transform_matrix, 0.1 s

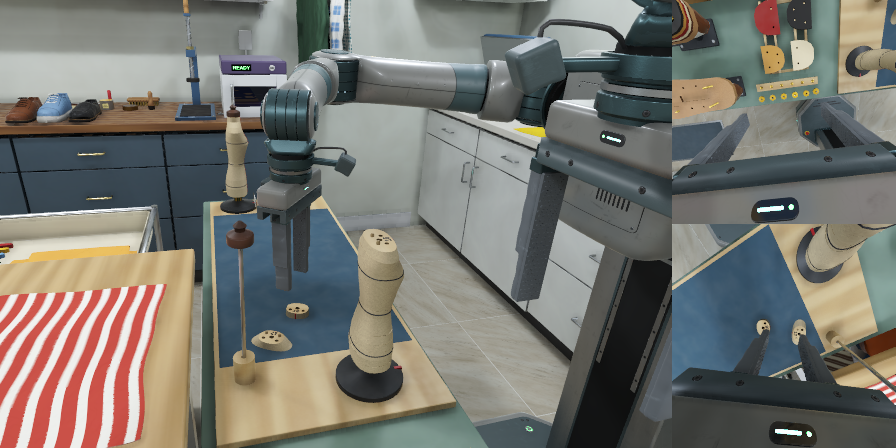R 623 -75 130, -1 -1 -100, 60 80 -1, 52. L 474 352 298, 0 0 -100, 0 -100 0, 128. Base. Camera 741 579 509, -25 -88 -40, -96 26 3
right matrix: -0.800 0.600 -0.009 0.623 0.600 0.800 -0.006 -0.075 0.003 -0.010 -1.000 0.130; gripper: 0.052
left matrix: 1.000 0.001 -0.001 0.474 0.001 -1.000 0.000 0.352 -0.001 0.000 -1.000 0.298; gripper: 0.128
base: 0.000 0.000 0.000

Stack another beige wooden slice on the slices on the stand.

right matrix: -0.845 0.536 0.001 0.655 0.536 0.845 -0.001 -0.062 -0.001 0.000 -1.000 0.075
left matrix: 1.000 0.001 -0.002 0.474 0.001 -1.000 0.001 0.352 -0.002 -0.001 -1.000 0.298
